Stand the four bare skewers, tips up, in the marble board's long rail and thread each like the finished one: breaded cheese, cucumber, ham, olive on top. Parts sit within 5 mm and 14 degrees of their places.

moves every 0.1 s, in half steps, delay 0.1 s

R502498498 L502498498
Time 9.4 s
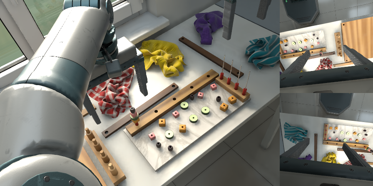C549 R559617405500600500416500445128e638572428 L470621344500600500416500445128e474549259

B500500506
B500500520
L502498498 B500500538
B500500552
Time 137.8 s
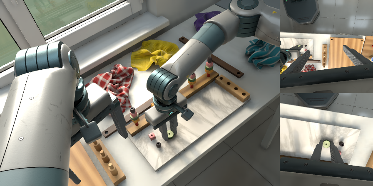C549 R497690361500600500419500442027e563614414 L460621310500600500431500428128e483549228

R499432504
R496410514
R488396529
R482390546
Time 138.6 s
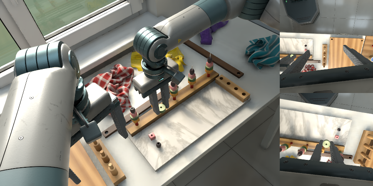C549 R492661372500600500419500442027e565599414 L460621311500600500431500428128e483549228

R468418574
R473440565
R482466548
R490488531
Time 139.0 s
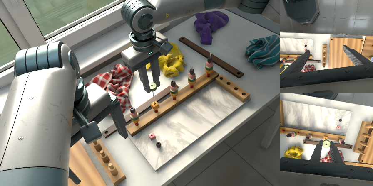C549 R486648383501600499419500442027e566592412 L460621310500600500431500428128e483549228

hold
hold
hold
hold
hold
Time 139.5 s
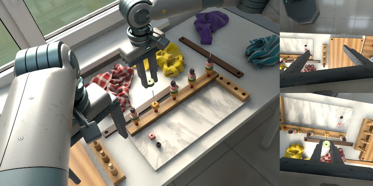C549 R485648386500600500419500442027e565592412 L460621310500600500431500428128e483549228

hold
R504504497
R507508493
R510514489
R511516489
R509524493
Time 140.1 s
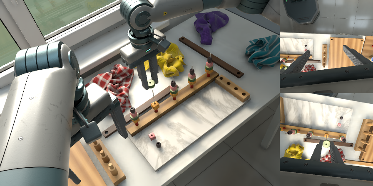C549 R486649385500600500419500442027e566593412 L460621310500600500431500428128e483549228

R506536497
R504552499
R504566499
R504580499
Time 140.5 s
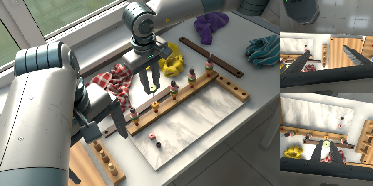C549 R486655384500600500419500442027e566596414 L460621310500600500431500428128e483549228

R502588500
R502576500
R502554500
R504528501
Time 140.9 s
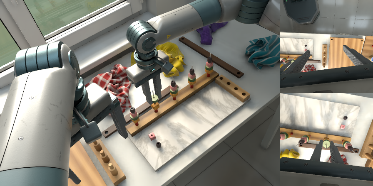C549 R486669384501600500419500442027e565604416 L460621311500600500431500428128e483549228

R504512499500500502512
hold
R502500500
hold
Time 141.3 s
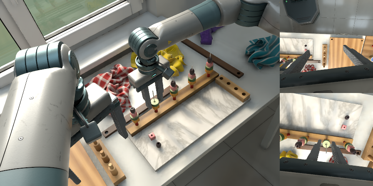C549 R486673384500600500419500442039e566606416 L460621310500600500431500428128e483549228

hold
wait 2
R507488495
R510474489
R515452478
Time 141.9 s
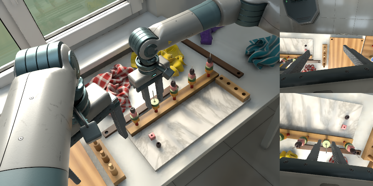C549 R487673384500600500419500442039e566606417 L460621310500600500431500428128e483549228

R519432466500502500500
R509424445500504500500
R494428425500508500500
R480460411500508500500e455472442
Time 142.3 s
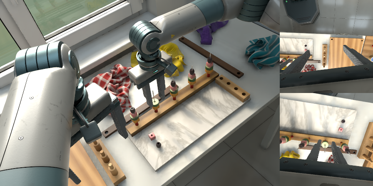C549 R488663379500600500418500442039e566600415 L460621311500600500431500428128e483549228

R470500407500510500500e448492437
R472550424500510500500
R479584443500510500497
R488600466498508500500
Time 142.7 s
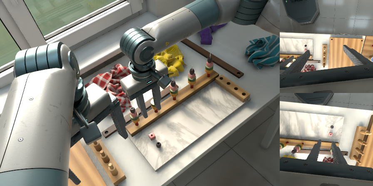C549 R484661364500600500415500447039e558598406 L460621310500600500431500428128e483549228

R494598481498508502497
R499578492
R501554496500504502497
R502528498
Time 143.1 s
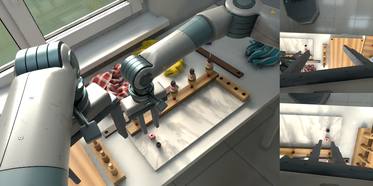C549 R482677360500600500413500451033e555607404 L460621311500600500431500428128e483549228

hold
hold
hold
hold
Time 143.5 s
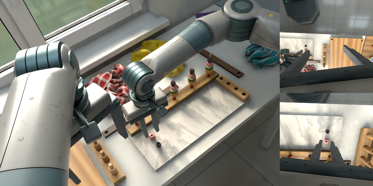C549 R482681360500600500412500452030e555609404 L460621310500600500431500428128e483549228

R504512501500500500497
R502526498
R502540498
R502540498500498500497
R502532500
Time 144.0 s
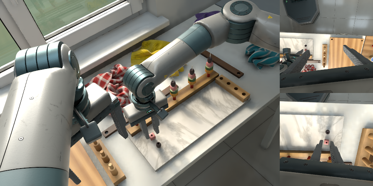C549 R482685360500600500412500452027e555611404 L460621310500600500431500428128e483549228

R502520500500500500497
hold
hold
hold
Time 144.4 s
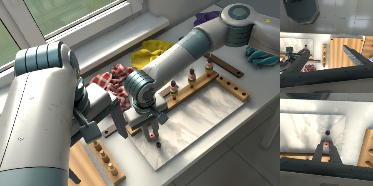C549 R482689360500600500413500451021e554614404 L460621310500600500431500428128e483549228

R504498501500500500497
hold
R504498501500500500497
hold
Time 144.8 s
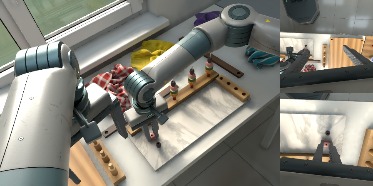C549 R482689360500600500413500451018e554614404 L460621310500600500431500428128e483549228

R502490500
R502476498
R504450503500498502500
R505418511500496502500
R507392525500494500500
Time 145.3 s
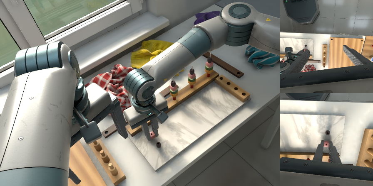C549 R482686360500600500413500451018e554612404 L460621310500600500431500428128e483549228

R510376544500492500500
R512374560500490500500
R514376575500490500500
R517384583500490500500
